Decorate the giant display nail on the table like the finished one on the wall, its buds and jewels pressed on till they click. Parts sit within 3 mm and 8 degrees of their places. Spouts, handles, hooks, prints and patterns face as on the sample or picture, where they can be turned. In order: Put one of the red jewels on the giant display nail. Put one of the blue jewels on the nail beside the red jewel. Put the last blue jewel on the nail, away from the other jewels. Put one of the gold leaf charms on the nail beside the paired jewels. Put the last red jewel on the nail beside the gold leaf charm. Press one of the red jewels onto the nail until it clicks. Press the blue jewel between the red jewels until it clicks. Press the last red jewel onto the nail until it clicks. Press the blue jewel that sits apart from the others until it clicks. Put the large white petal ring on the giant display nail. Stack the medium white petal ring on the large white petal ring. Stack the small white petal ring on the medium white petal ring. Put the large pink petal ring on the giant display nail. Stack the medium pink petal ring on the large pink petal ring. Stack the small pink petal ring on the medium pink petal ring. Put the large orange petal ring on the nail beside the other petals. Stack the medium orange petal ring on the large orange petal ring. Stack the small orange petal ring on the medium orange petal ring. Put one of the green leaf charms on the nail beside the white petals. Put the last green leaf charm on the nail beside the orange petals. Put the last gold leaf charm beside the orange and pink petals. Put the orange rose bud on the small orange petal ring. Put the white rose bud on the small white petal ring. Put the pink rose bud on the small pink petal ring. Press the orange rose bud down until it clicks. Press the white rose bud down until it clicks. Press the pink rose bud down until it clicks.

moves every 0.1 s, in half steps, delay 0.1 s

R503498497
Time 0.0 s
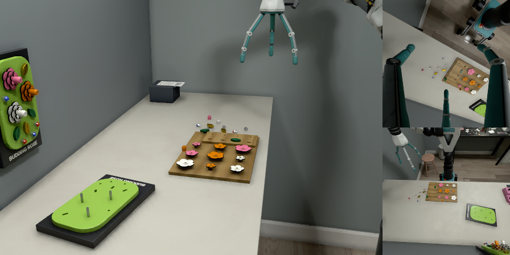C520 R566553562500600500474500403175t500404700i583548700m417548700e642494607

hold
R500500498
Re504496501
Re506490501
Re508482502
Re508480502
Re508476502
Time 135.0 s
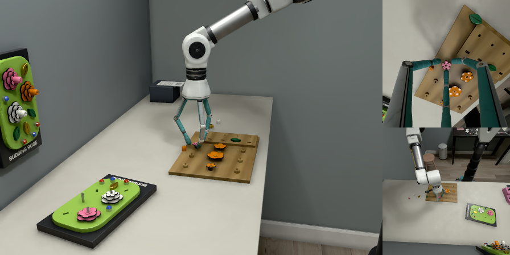C520 R505610520500600500597500476031t500478699i519511700m481511699e581493531

Rt500503499i494497498m505497499
Rt500502499
Rt500504499i495497498m506497498
hold
hold
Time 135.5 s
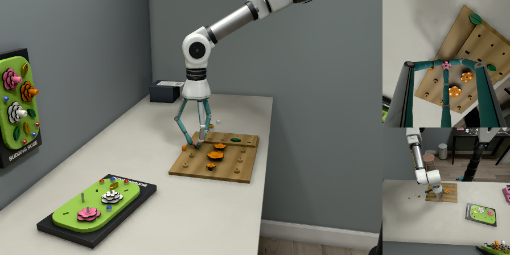C520 R505610520500600500597500476022t500483698i515508699m484509699e581493531

Ri495498499m505497499
hold
hold
R499478496i495499499
R496460489
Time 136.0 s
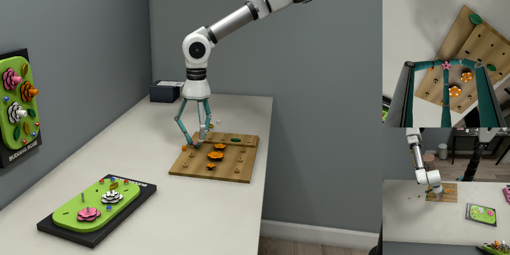C520 R505610520500600500597500476022t500483698i514508699m484509699e581493531

R480444461500504500500
R464440429500508500500m506498498
R444450398500510500500
R435462382500512498500e421488469
R431476373500512498500
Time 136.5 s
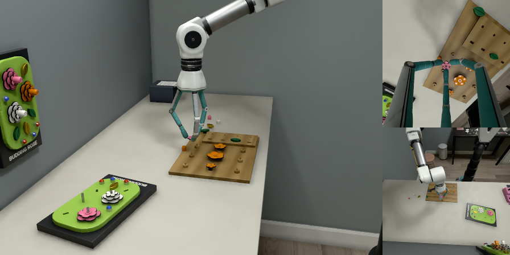C520 R499601511500600500596500473022t500483698i514508699m484509699e578490530

R429484372500514500500
R430488370500514500500
R430490370500516500500
R430492370500514500500
R430492370500514502500e409506429
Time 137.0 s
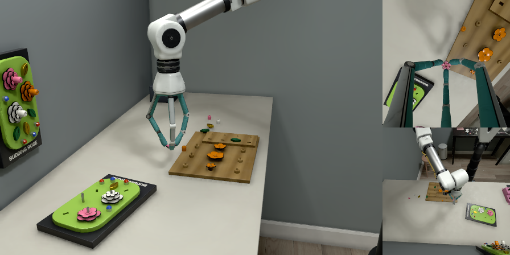C520 R483598483501600500593499463022t500483698i514508699m484509699e554490518

R430492370500514502500
R430492370500514502500
R430492370500514502500
R430492370500514502500
R430492370500514502500
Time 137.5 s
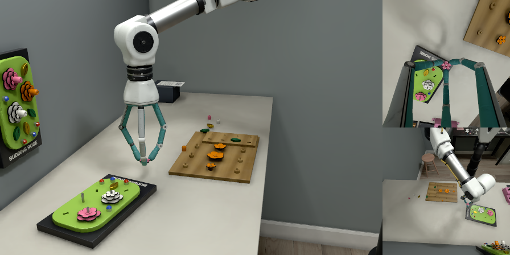C520 R470597460500600500589500455021t500483698i514508699m484509699e539491504

R430492370502514500500
R430494370502514500500
R431498373500514500500
R437504382500514502500
R446510398500512502500
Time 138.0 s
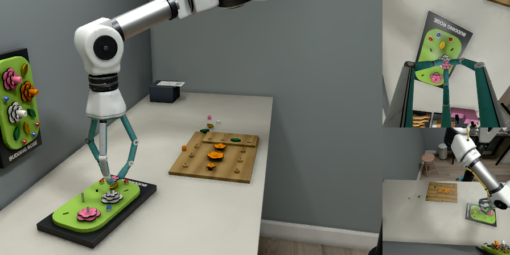C520 R453596432501600500584499445021t500483698i514508699m484509699e522496476

R461516426
R476520450500506502500
R487516475
hold
hold
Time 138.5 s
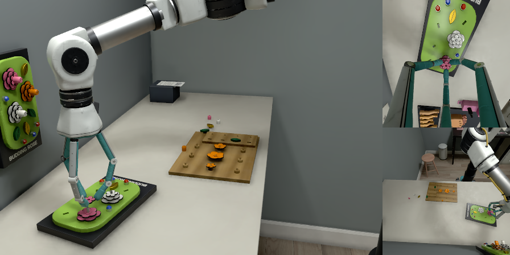C520 R446600419500600500581500441021t500483698i514508699m484509699e519500464

hold
hold
R503502497
R501506494502498500500
R502508492i494499498
R502510490
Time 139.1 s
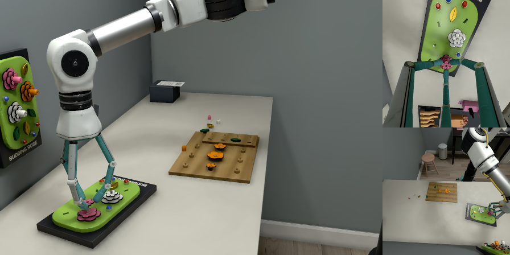C520 R446601419500600500581500441021t500483698i514508699m484509699e519501463

R502508492
R503508497500500500500i495499499
R500508498
R500510498t500501500i496499499m504499499
R500508498i499500500m501500500
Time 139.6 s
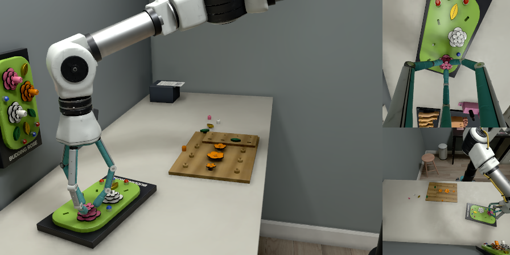C520 R446603418500600500581500441022t500483698i514508699m484509699e519502462

Rt500499500i500500499m499500500
Rt500499500i501501500m499500500
Rt500498500m498501500
hold
hold
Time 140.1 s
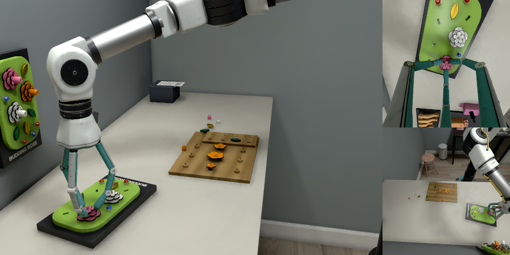C520 R446604419500600500581500441025t500482699i516509699m483510699e519503462

Ri501501500
Rt500499500i502501500
Rt500498500
Rt500498501i502501500
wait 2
R502478498
R507458504
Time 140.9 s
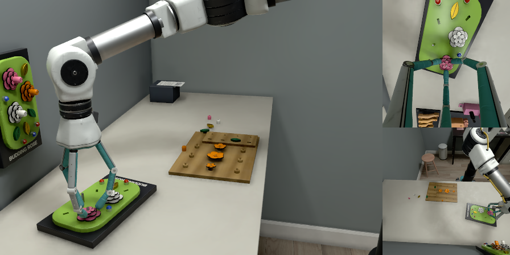C520 R446604418500600500581500441030t500478700i518511699m481510699e519502462

R529442527
R555440557500502500500t500497500i503501500m498502500e522446597
R580454585500504500500t500492500i507504500m493505500
R595468602t500488500i511506500m489507500
R602486608500504498500m491505500
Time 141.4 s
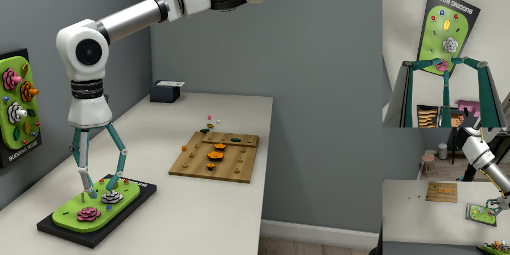C520 R452595426499600500581501441037t500475700i521512699m479512699e522494476

R604496608500504498500
R604500608500506498500
R604502608
R602502608498504498500
R604502608500504498500
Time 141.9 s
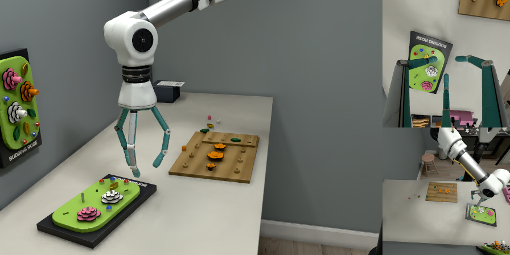C520 R473594448499600500578501438056t500466700i530517699m470517700e537489502

R604504608500504498500e601490591
R604504608500504498500e608486587
R602502608500504498500
R602502608500506498500
R602504608
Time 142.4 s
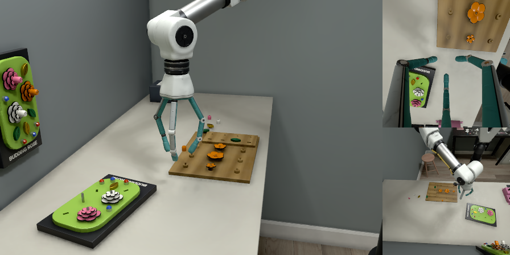C520 R496595473499600500577500436056t500466700i530517699m470517700e563486524

R602508606500504498500
R594514598500504500500
R582520585500504500500
R560524562e571504521
R540526541
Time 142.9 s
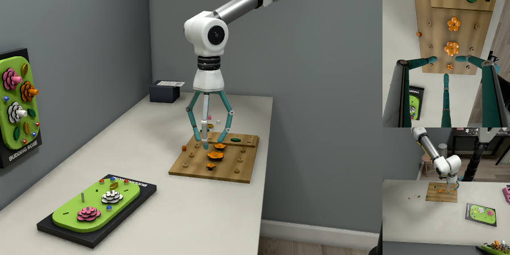C520 R514597492499600500575500433056t500466700i530517699m470517700e583486532

R521518519
hold
hold
hold
hold
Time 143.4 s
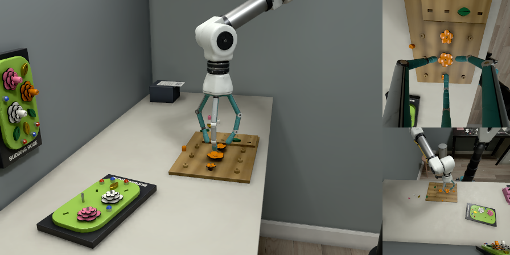C520 R519601497500600500574500433056t500466700i530517699m470517700e589487534

R502510498
R502524498500498500500
R502536498
R500538498
R501534496500498500500
R501528496
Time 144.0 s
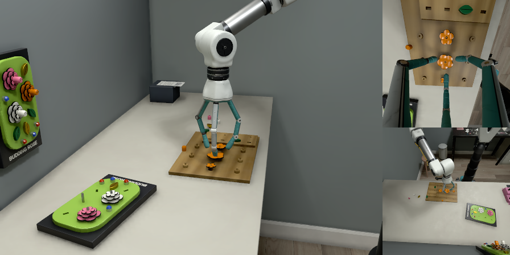C520 R519607497500600500575500434056t500466700i530517699m470517700e586489533

R500518498
hold
hold
Rt500503500i498499500m502499500
Rt500509500i493496500m507496500
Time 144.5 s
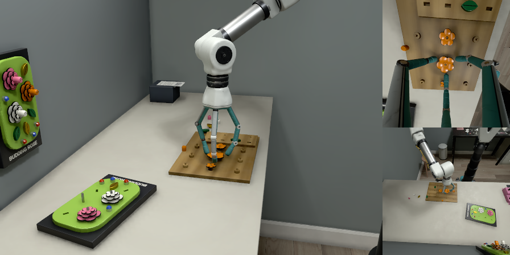C520 R519610497500600500575500434056t500466700i530517699m470517700e585490533

Rt500502500i499499500m502499500
Rt500505499i494497499m506496499
Rt500504499i495497499m506497499
Rt500505499i494497499m506496499
hold
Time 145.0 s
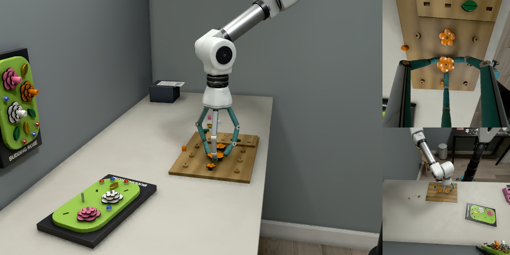C520 R519610497500600500575500434044t500472699i525514699m476515699e585490533

hold
R501480496i496497499
R494462491502498500500
R471444471502490500500
R443440449500482500500
R417448429500472500500e416482472
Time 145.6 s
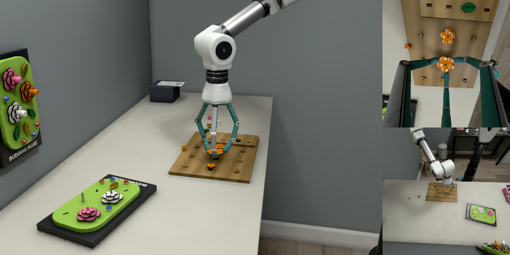C520 R516605495500600500577500436043t500472699i524514699m476514699e583488532

R400462415500468500500
R395476408500464500500
R391484405500464500500
R391488407500464500500
R391490407500464500500
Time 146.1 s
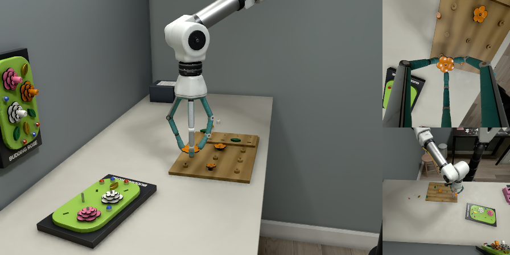C520 R498599481500600500588500453043t500472699i524514699m476514699e565487524

R391490407500464502500
R391492405500464502500
R391492405502464502500
R390490405502464502500e409516401
R391490405500464502500e414516396
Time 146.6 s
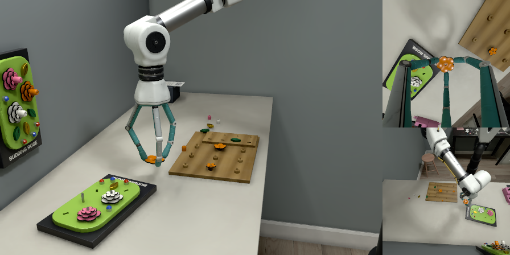C520 R475597462501600500597499477043t500472699i524514699m476514699e543490508

R391492405500464502500
R391494407500464502500i497497499m503496499
R393496408500464502500
R402502415500468502500
R416510425502472502500
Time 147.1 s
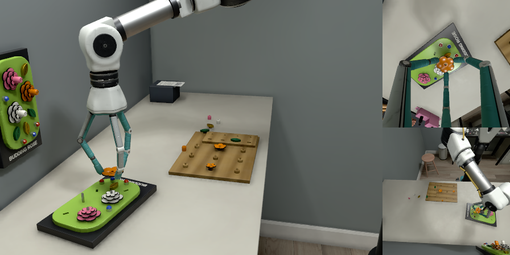C520 R450597442501600500600499505043t500472699i524514699m476514699e523496479

R438516446502478502500
R460520465502486502500
R481516484
R493508492
hold
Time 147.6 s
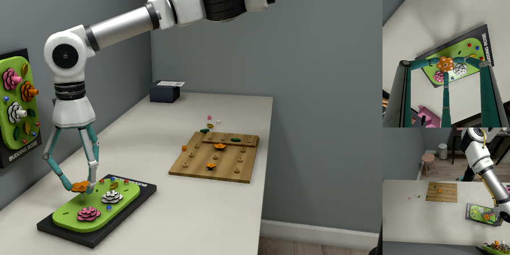C520 R440600433501600500598499517043t500472699i524514699m476514699e519501465

hold
hold
R502500498500498500500
R505502497500496500500
R505504495
R506506493
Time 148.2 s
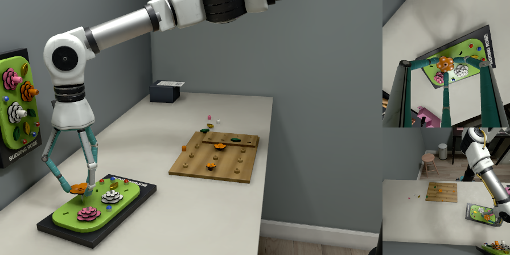C520 R439601433500600500598500518043t500472699i524514699m476514699e519501465

R505508495
R503510497
R502514498
R502520498
R502524498
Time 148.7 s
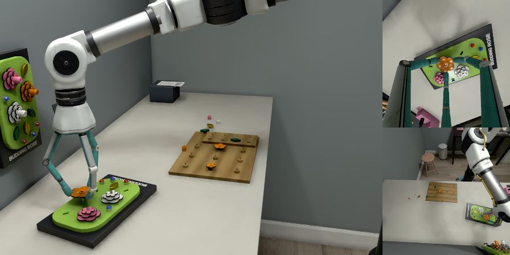C520 R440603433500600500598500519043t500472699i525514699m476514699e519503464

R502524498t500503499i498497499m503498499
Rt500501500i499499500m501499500
R503506497t500499500i500501500m499500500
Rt500499500i501501500m499501500
Rt500498500i502501500m498501500
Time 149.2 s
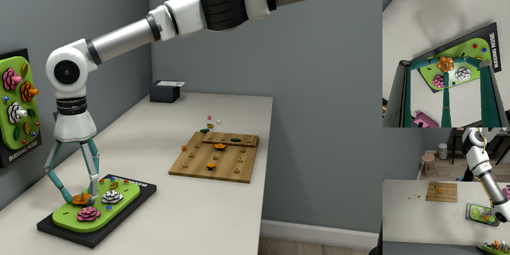C520 R440607433500600500598500519045t500471699i525515699m475514700e519505462

R502498498t500497500i503501500m498501500
Rt500497500m497501500
Ri502501500m498501500
Rt500499500
Rm499501500
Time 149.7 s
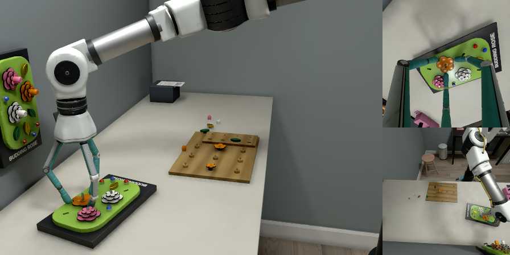C520 R440607433500600500598500519052t500467699i528516699m472516699e519505462

hold
hold
hold
R502478498
R506458501
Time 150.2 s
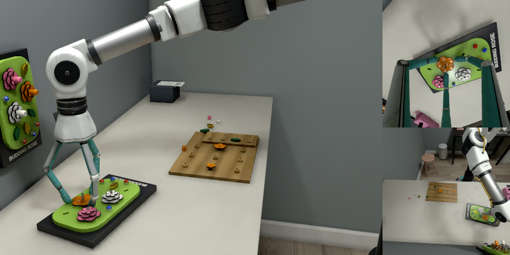C520 R440607433500600500598500519053t500467699i528516699m471517699e519505462

R521432517
R543422538t500503500i498499500m503499500
R572434566500502500500t500502500
R592454587t500504499i495497499m506497499
R605478600500504498500t500502500i498499500m502498500
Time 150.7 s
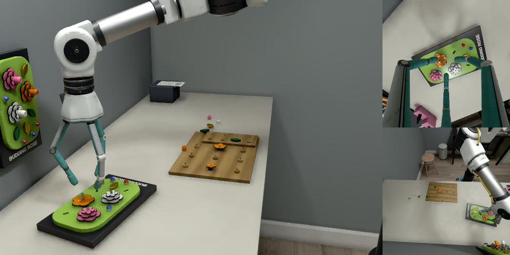C520 R445596438499600500598501519049t500469699i527515699m473516699e522496476

R609490603498504498500t500504499i496498499m504497499
R609498603498504498500t500500501i500500501m499500501
R607500603500504498500t500502500i496498500m504498500e587480611
R609502603500504498500t500499501i501501501m499501501e589480601
R609504603500504498500m499501500
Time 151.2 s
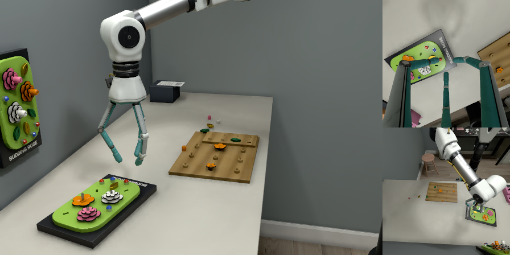C520 R468594461499600500599501516040t500472699i523513699m477513699e542489507

R609502603500504498500t500499500
R609502603500504498500
R609502603500504500500
R609502603500504500500
R609502603500504500500
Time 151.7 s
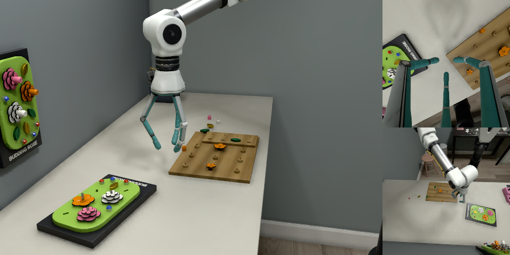C520 R490595482499600500599501513044t500472699i524514699m475514700e565487524

R609502603500504498500
R607504603500504498500e623496547
R605508600500504498500e623498539
R599514593e616498531
R587520582
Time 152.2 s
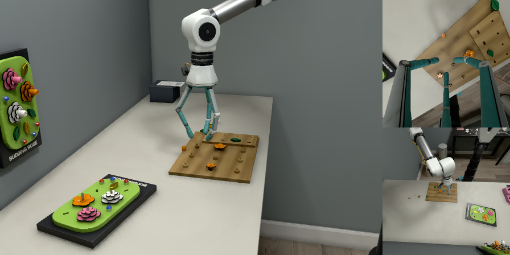C520 R512596504500600500599500510044t500472699i524514699m475514700e590486534

R565524561500502498500
R541524537
R522518519
hold
hold
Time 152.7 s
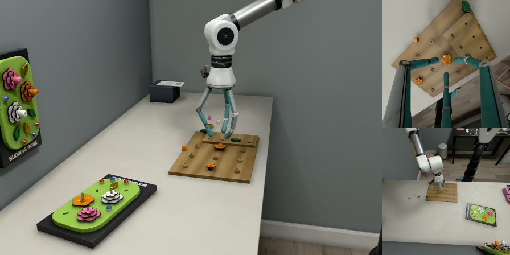C520 R523601514500600500600500509044t500472699i524514699m475514700e599487536

hold
hold
R499510496
R499522496
R501534496
